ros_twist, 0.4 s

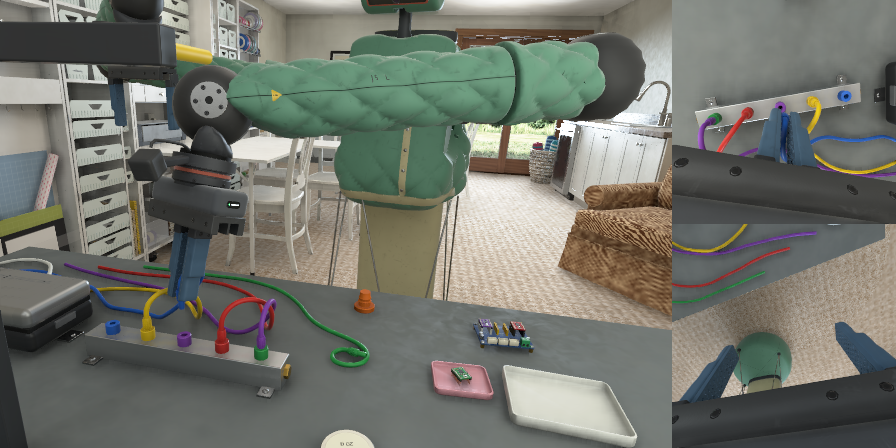R 650 -351 260, 0 0 -100, 0 -100 0, 110. L 930 -62 99, 25 -7 -97, -26 -96 0, 8. Camera 1301 243 316, -91 -31 -28, -33 94 4

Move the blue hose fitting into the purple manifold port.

right_twist: {linear: {x: 0.001, y: 0.000, z: -0.002}, angular: {x: 0.00, y: 0.00, z: 0.00}}
right_gripper: {position: 0.110}
left_twist: {linear: {x: 0.002, y: 0.008, z: -0.053}, angular: {x: 0.00, y: 0.00, z: 0.00}}
left_gripper: {position: 0.000}
